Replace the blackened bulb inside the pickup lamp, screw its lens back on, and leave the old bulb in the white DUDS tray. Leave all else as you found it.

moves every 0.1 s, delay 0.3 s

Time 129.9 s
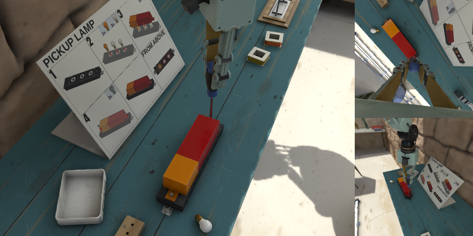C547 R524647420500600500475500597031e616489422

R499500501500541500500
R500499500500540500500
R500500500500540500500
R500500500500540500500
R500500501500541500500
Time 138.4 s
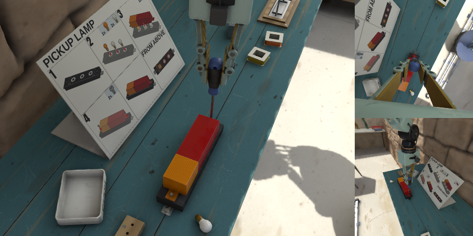C547 R524647421500600500598500478031e616489422

R500502499500459500500
R500502499500458500500
R500502499500458500500
R501502499500458500500
R500502500500458500500
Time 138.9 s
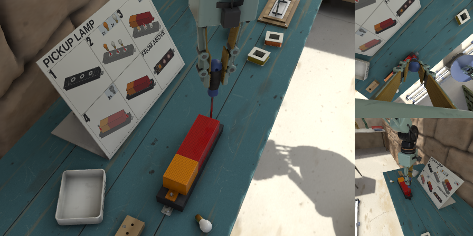C547 R524648421500600500596500529031e616490422

R500502500500458500500
R501502500500459500500
R500502499500460500500
R501502499500460500500
R501502500500459500500
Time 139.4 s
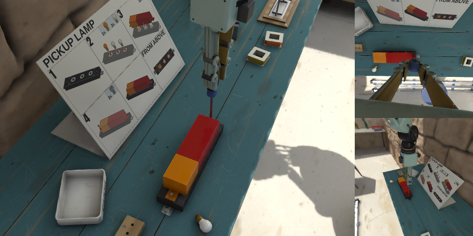C547 R524648420500600500547500588031e616489422

R501502500500459500500
R500502500500460500500
R500502500501460500500
R501502500501459500500
R501502500500459500500
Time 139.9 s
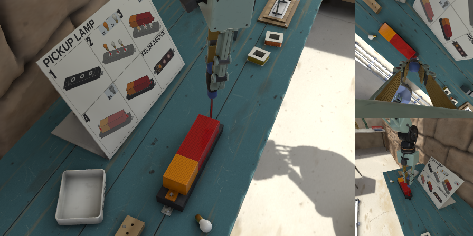C547 R524648420500600500474500597031e616489422

R500502501500459500500
R500502501500460500500
R501502500501460500500
R501502500501459501500
R500502500500459500500
